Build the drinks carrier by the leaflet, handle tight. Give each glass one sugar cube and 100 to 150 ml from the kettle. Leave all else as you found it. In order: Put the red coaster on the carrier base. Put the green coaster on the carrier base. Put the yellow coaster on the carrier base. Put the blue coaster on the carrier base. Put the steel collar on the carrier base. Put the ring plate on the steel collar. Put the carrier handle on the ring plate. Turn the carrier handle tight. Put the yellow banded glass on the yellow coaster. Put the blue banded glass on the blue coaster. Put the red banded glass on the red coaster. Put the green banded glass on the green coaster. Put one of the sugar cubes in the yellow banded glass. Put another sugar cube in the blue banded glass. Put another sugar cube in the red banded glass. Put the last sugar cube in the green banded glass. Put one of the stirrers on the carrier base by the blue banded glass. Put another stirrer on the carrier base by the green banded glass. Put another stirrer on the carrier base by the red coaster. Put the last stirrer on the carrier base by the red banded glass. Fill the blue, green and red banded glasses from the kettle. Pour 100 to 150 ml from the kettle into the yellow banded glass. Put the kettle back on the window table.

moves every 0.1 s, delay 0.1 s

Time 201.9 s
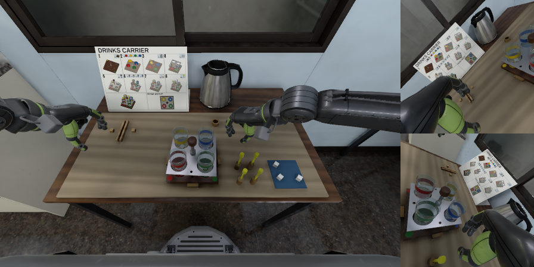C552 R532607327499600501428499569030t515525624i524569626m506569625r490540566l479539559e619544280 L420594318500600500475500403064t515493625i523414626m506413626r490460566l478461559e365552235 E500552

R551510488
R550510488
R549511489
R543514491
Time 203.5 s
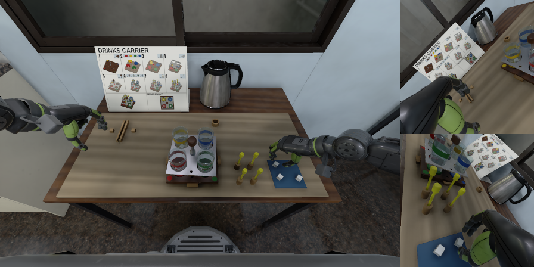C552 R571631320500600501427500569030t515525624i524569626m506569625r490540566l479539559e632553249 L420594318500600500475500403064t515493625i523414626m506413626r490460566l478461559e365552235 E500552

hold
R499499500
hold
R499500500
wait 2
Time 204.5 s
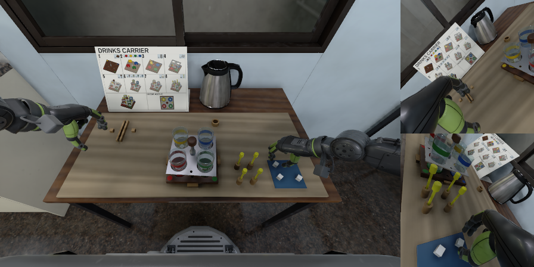C552 R571633320500600500427500569030t515525624i524569626m506569625r490540566l479539559e632554250 L420594318500600500475500403064t515493625i523414626m506413626r490460566l478461559e365552235 E500552

R500511500
R500510500
R500506500
R500503499
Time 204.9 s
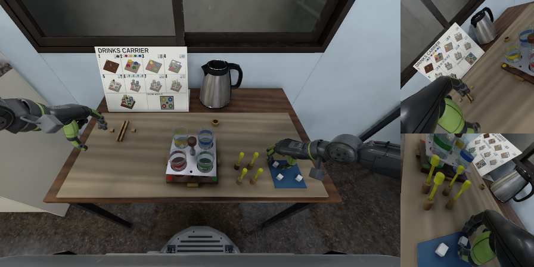C552 R571638320500600500427500569030t515525624i524569626m506569625r490540566l479539559e631554253 L420594318500600500475500403064t515493625i523414626m506413626r490460566l478461559e365552235 E500552

R500501499
R500500500
hold
Rt500505500i500493500m500495500
hold
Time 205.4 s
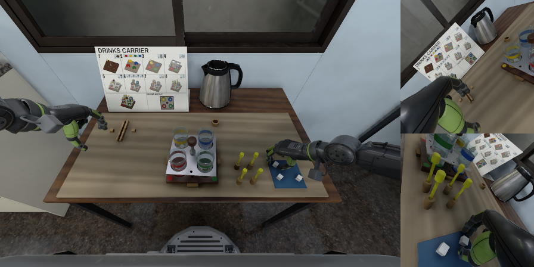C552 R571639320500600500427500569030t515525624i524569626m506569625r490540566l479539559e631555253 L420594318500600500475500403064t515493625i523414626m506413626r490460566l478461559e365552235 E500552

Ri500493499m500495500
Rt500504500i500493499m500494500
Ri500494500m500495500
Rt500504500m500494500
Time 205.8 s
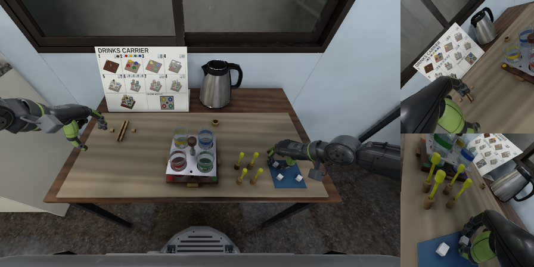C552 R571639320500600500427500569017t515530624i524561625m506563626r490540566l479539559e631555253 L420594318500600500475500403064t515493625i523414626m506413626r490460566l478461559e365552235 E500552

Rt500501499i500499499m500499499
Rt501507498i499498498m500497498r500500498l500500499
Rt501513496i499495498m500496497r500500497l500500497
Rt501514496i499494498m500495498
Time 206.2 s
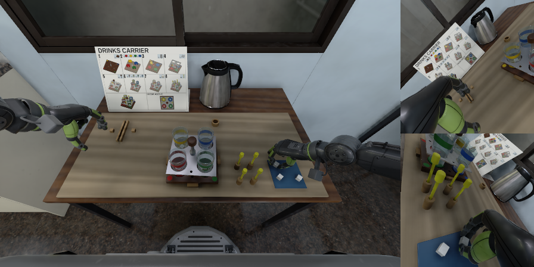C552 R571639320500600500427500569013t515531624i524559625m506560625r490540566l479539559e631555253 L420594318500600500475500403064t515493625i523414626m506413626r490460566l478461559e365552235 E500552

Ri499493498m500494498r500500497l501500497
Rr500500497
Rt501510497m500495498l501501498
Rt500508498i499495499m499496499r500500497l500500498
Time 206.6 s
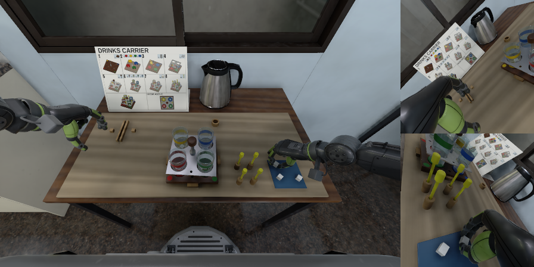C552 R571639320500600500427500569011t515532624i524558625m507559625r490540562l479540555e631555253 L420594318500600500475500403064t515493625i523414626m506413626r490460566l478461559e365552235 E500552

Rl500500498
Rr500500497l500500498
R500496499m500496498l500501498
R500492499
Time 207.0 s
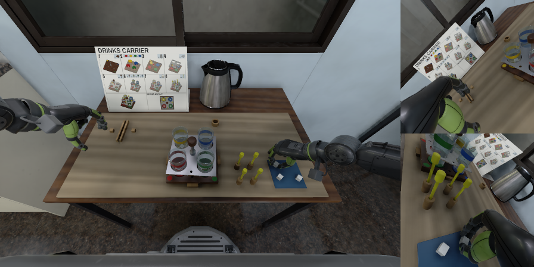C552 R571639320500600500427500569012t515532624i524558626m506559626r491540559l479540553e631555253 L420594318500600500475500403064t515493625i523414626m506413626r490460566l478461559e365552235 E500552

R500486500r499501498l500501499
R500481500
R500474500
R499470500r500502499l500501499
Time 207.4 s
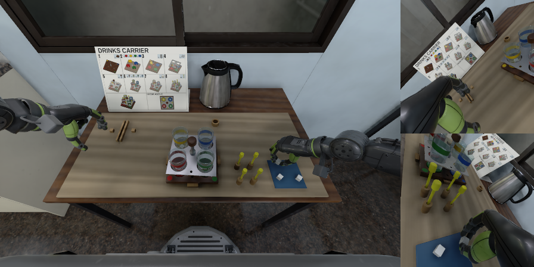C552 R571632320500600501427499569012t515532624i524558626m506559625r490541557l479541551e632554250 L420594318500600500475500403064t515493625i523414626m506413626r490460566l478461559e365552235 E500552

R497468501
R492470501499501500500
R484473504499502500500
R475477507500503500500
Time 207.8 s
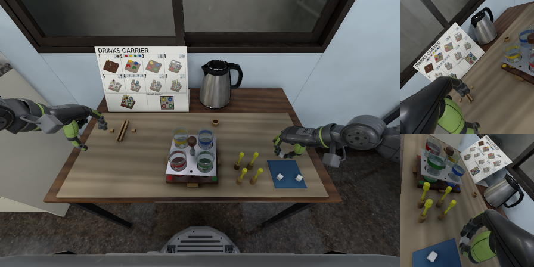C552 R569619321500600500428500569012t515532624i524558626m506559625r490543556l478542551e632552247 L420593318500600500475500403064t515493625i523414626m506413626r490460566l478461559e365552235 E500552

R465482509500504500500e493489528
R457486511500505500500
R452488513500505500500
R450490512500506501500
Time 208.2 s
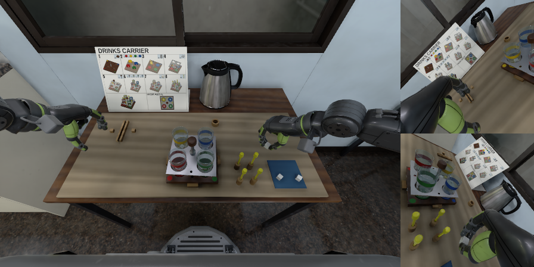C552 R553612325500600500432500574012t515532624i524558626m506559625r490543556l478542551e629549259 L420594318500600500475500403064t515493625i523414626m506413626r490460566l478461559e365552235 E500552

R450489512501506501500
R450489512500506500500e470490548
R451489513500506500500e464491547
R451489512501506500500e461492543
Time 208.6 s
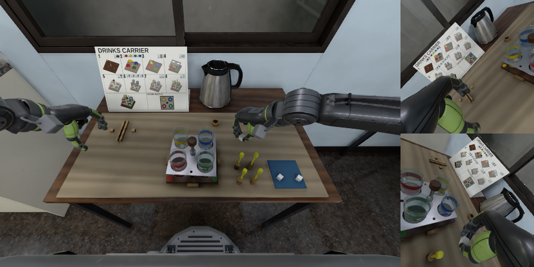C552 R531607330500600500439500579012t515532624i524558626m506559625r490543556l478542551e618545281 L420594318500600500475500403064t515493625i523414626m506413626r490460566l478461559e365552235 E500552

R452491511500506501500e460492538
R456493511500506501500
R463497508501505500500
R472503505501503500500
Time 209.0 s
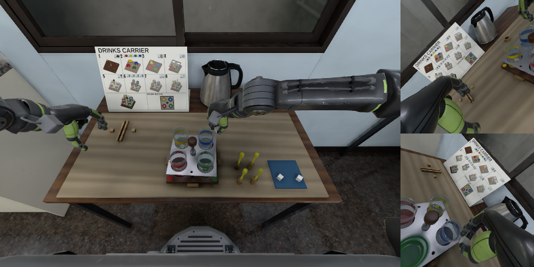C552 R510604335500600500446500584012t515532624i524558626m506559625r490543556l478542551e600541298 L420594318500600500475500403064t515493625i523414626m506413626r490460566l478461559e365552235 E500552

R483506504
R491508502500501501500t501509498i498494498m500497499
R497507500
R500505499
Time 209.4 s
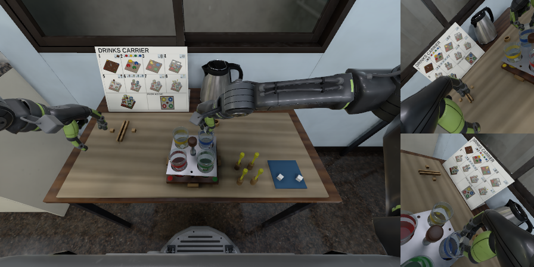C552 R503607337500600500449500586012t515532624i524558626m506559625r490543556l478542551e591543303 L420594318500600500475500403064t515493625i523414626m506413626r490460566l478461559e365552235 E500552

R501503499
hold
hold
hold
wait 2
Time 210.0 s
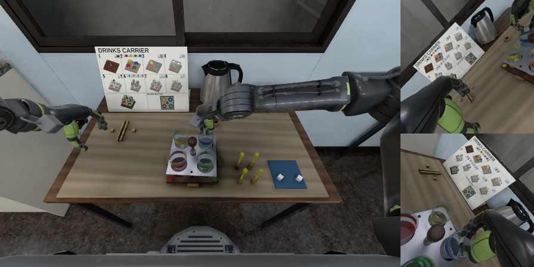C552 R503609337500600500449500586012t515532624i523558626m506559625r490543556l478542551e591545304 L420594318500600500475500403064t515493625i523414626m506413626r490460566l478461559e365552235 E500552

R502498499
R503498499
hold
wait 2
Rt501505499i500497499m500499500
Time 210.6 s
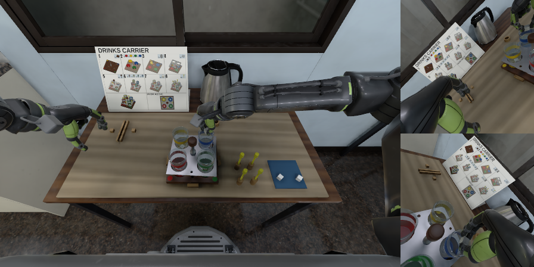C552 R503609337500600500449500586012t515532624i523558626m506559625r490543556l478542551e591545303 L420594318500600500475500403064t515493625i523414626m506413626r490460566l478461559e365552235 E500552

Rt501500500i500499500m500499500
Rt500498500i500502500m500502500
Rt500496500i499504500m500504500
Rt500496500i500505500m500505500
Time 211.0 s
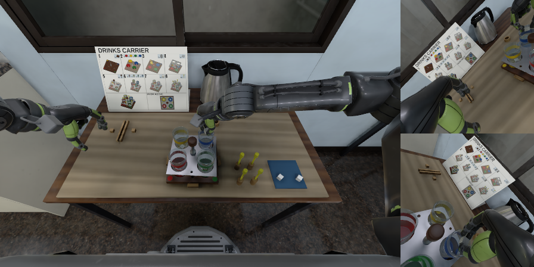C552 R503609337500600500449500586015t515530625i523560626m506560626r490543556l478542551e591545304 L420594318500600500475500403064t515493625i523414626m506413626r490460566l478461559e365552235 E500552

Rt500498500i500505500m500504500r500499501l500499501
Rr500497503
Rt500501500r500498506l501498505
R501497499r500499504l500499503
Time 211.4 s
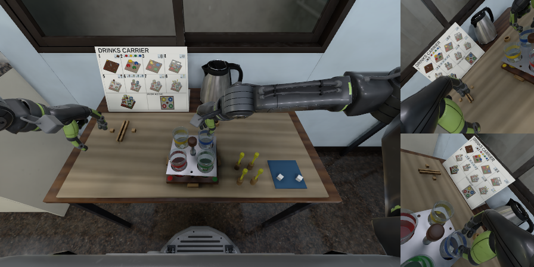C552 R503609337500600500449500586023t515527624i523565626m506565626r490540558l478541552e591545304 L420594318500600500475500403064t515493625i523414626m506413626r490460566l478461559e365552235 E500552

R501493499r500500503l501499506
R502488498r500500502
R505483497r500500502l501499504e504488496
R512482495500499500500t500496500i500504500m500504500r500500502l500500502e510487492
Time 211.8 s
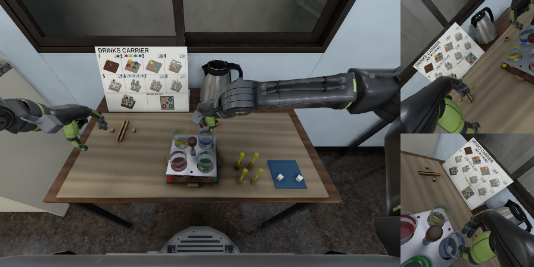C552 R504605337500600500449500586022t515528625i523565626m506565626r490540563l479540558e592543303 L420594318500600500475500403064t515493625i523414626m506413626r490460566l478461559e365552235 E500552

R520485492500498500500r500500502l500500501
R530491489500497500500r500500502
R540500486500496500500r500500502
R546507483500495500500
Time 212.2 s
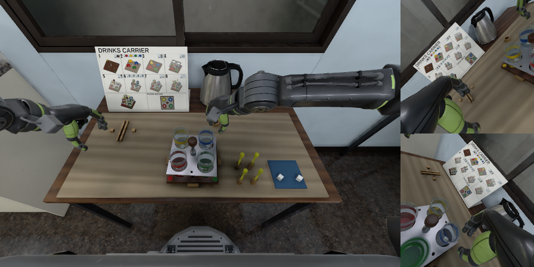C552 R514600333500600501446499584030t515524625i523569626m506569626r490540565l479539559e600540297 L420594318501600500475500403064t515493625i523414626m506413626r490460566l478461559e366552235 E500552

R549511481500495500500e540509460
R550513481500495500500e539508454
R550513481500495500500
R550513481499495500500
